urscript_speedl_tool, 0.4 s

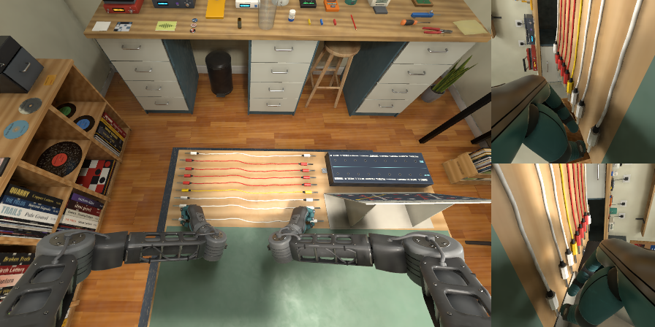R 257 801 128, 78 62 -1, 2 -1 100, 5, tips 15 32 124, 16 60 125, 6 43 74, -10 40 66. L -245 803 135, -79 61 -1, 0 -1 -100, 5, tips 15 -32 124, 16 -60 124, 7 -43 74, -10 -40 65. Base. Head 0 65. Camera 840, 0 91 42, 100 0 0

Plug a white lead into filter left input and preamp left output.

speedl(in_tool([0.040, 0.001, 0.042, -0.02, 0.00, -0.01]), a=5) # right
rq_move(226) # right
set_thumb([0.000, 0.000, 0.000]) # right
set_index([0.000, 0.000, 0.000]) # right
set_middle([0.000, 0.000, 0.000]) # right
set_ring([0.000, 0.000, 0.000]) # right
speedl(in_tool([0.040, -0.004, 0.042, 0.02, 0.00, 0.01]), a=5) # left
rq_move(226) # left
set_thumb([0.000, 0.000, 0.000]) # left
set_index([0.000, 0.000, 0.000]) # left
set_middle([0.000, 0.000, 0.000]) # left
set_ring([0.000, 0.000, 0.000]) # left
set_base([0.000, 0.000, 0.000])
set_head([0.00, 0.00])
